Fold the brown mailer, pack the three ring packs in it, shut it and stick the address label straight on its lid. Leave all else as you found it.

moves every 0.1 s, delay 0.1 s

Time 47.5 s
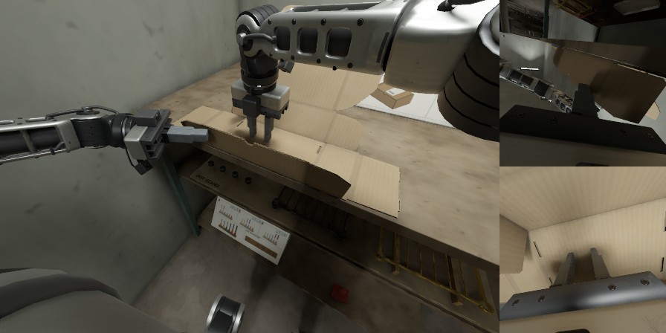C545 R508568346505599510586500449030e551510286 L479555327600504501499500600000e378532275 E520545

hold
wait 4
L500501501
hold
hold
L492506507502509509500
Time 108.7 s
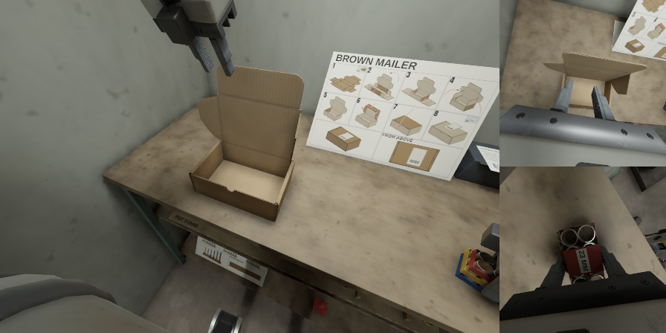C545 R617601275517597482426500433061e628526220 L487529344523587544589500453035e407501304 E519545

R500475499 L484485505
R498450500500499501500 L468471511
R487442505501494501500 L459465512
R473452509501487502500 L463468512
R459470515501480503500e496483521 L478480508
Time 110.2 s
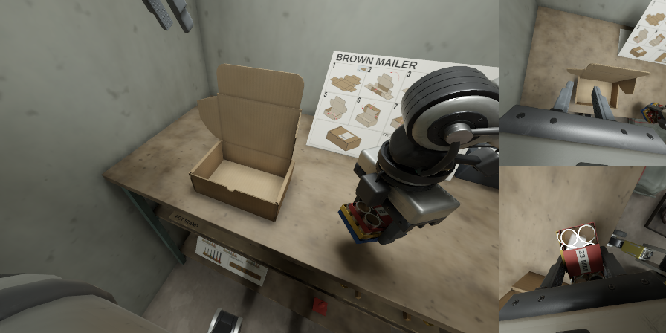C545 R552576293514599503522500402061e610508259 L470513349523587544589500454035e401502300 E519545

R440498521502475500500e453498539
R441497523502475499500e451500535
R442497526502475499500e450501529
R446498532503475499500e451503524
R451498539503476498500e452506520
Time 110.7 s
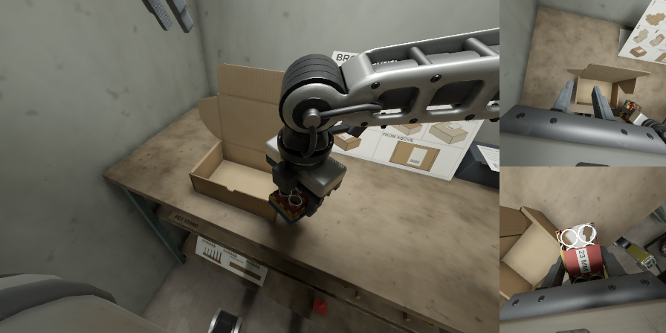C545 R521575305512599512564501423061e585507279 L470513349523587544589500454035e401502300 E519545

R457500546503478498500e454508516
R462502551503479498500
R468505555503480498500
R475506553502482498500
R486503535502489498500
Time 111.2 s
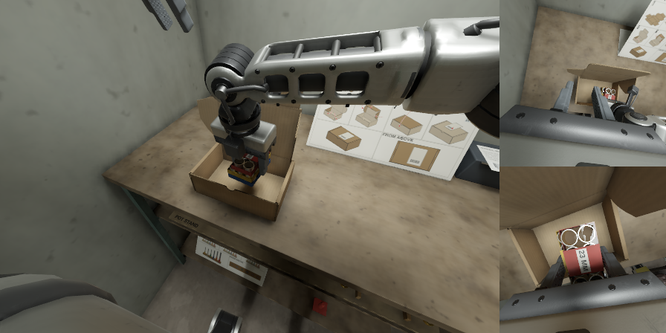C545 R500576330510598520589500454061e560512287 L470513349523587544589500454035e401502300 E519545

R496500514
hold
hold
hold
hold
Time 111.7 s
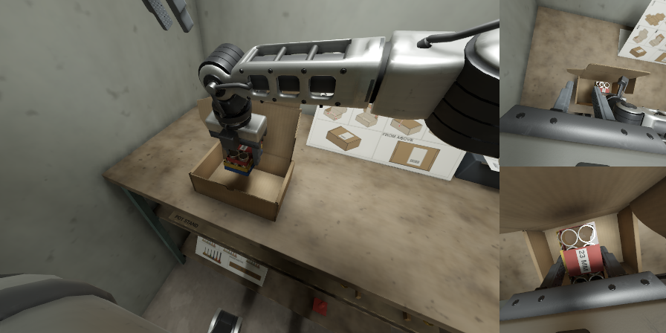C545 R497577336510597521591499460061e553515288 L470513349523587544589500453035e400502300 E519545

hold
R500499501
hold
L500499500
hold
hold
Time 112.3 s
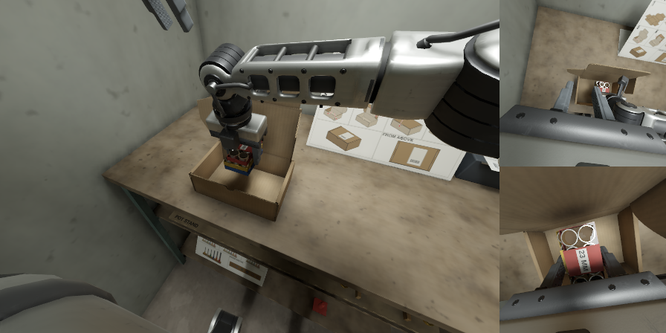C545 R497577337510597522591499459061e553515288 L470513349523587544589500453035e401502300 E519545

R501514499
R501529498500499500500
R501535498
R500533499
R500529500
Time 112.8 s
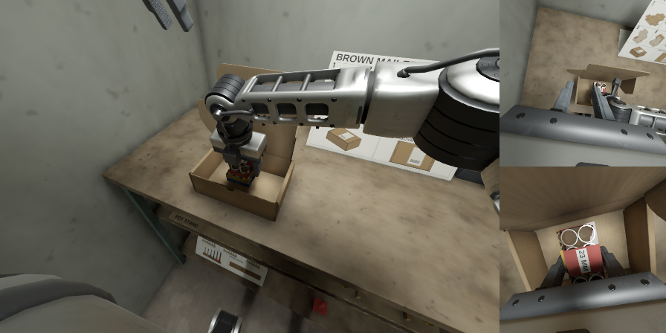C545 R498589336510597522592499460061e554520289 L470513349523587544589500453035e401502300 E519545

R500524500
R500519500
R500516499500500500515
R499508500
hold
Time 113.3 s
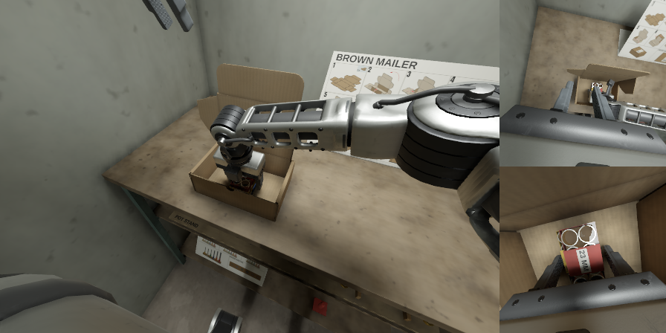C544 R498601336510597522592500460076e552527290 L470513349523587544589500453035e401502300 E519545

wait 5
R501500499
hold
hold
hold
R499474500 L507504502491488493505
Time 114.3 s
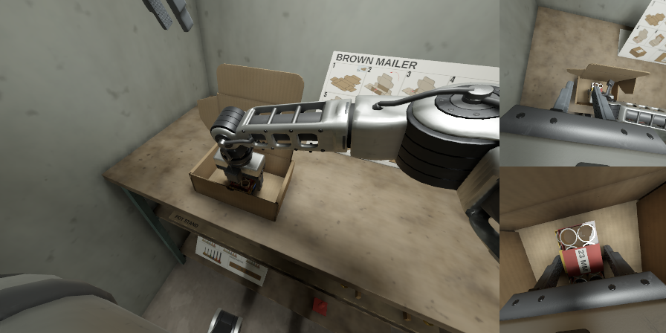C544 R498601336510597522592500460076e552528290 L470513349523587544589500453035e401502300 E519545

R499449498500501501497 L514508505481475485510e512493507
R500444489502506506500 L517510507477469483500
R501453477503512511491 L516508507477469485504
R510465468504519518500 L516509506476470488500
R521476463504525524493 L516509506476470490500
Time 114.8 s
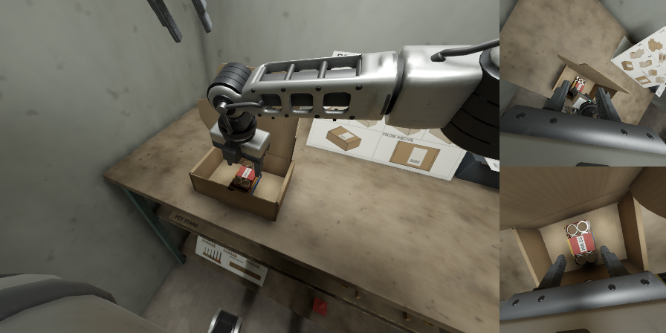C544 R498578329501597524586512450065e566513287 L478517352529593524595469504049e409499305 E519545

R532482463502527528500 L517509507476469492500
R539484467500528529494 L517509507476468493500
R543487474497527530500 L517510507475468495500e521496510
R543489481495526531500 L517509507474468497500
R542491493492525531500 L517508507474468499500
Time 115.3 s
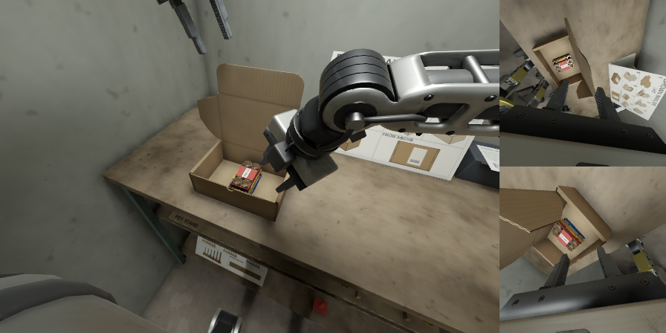C544 R517568313467588534536545418052e607518267 L486522356534594499569476568049e420498311 E519545

R539493506490524531500 L515509506475470501500
R535494521488522531500 L510506504483480501500
R532494531487520532500
R530494538485519532500 L500500500
R526495540484517531500
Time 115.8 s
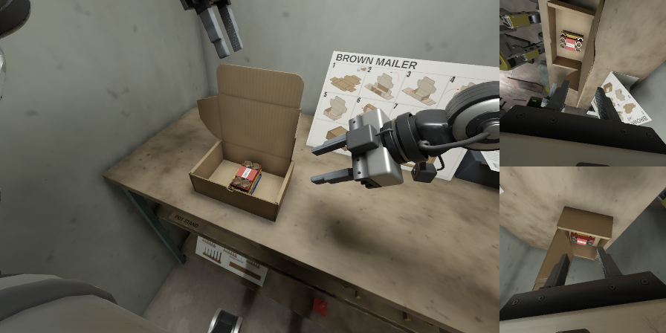C545 R535565319438569538479532408052e621531249 L492525358537591483540501592049e428499315 E519545

R506501539487512524500e492518513
R483507534491507516500e485513525
R479506521495503508500
R490503507
hold
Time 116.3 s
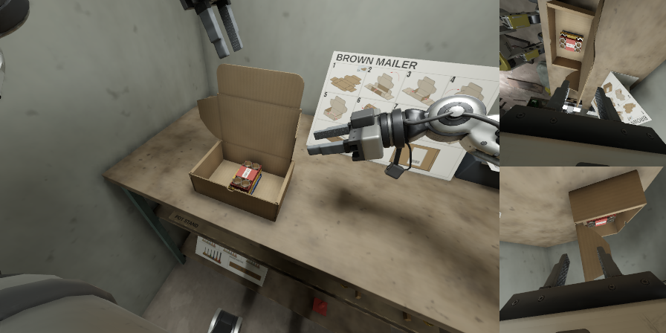C545 R536565337423550539455499411052e617540254 L492525358537591484540500592049e428499314 E519545

L500500500
hold
hold
L504512499
L509524498
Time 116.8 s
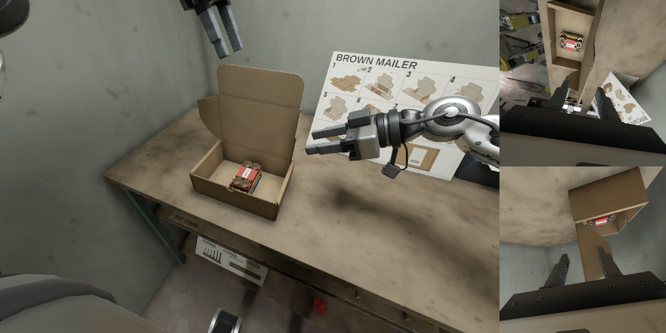C544 R536566337423550539455500411052e617540255 L492525358537591484540500592049e428499315 E519545

L510530497
L509527497
L506517498
hold
hold
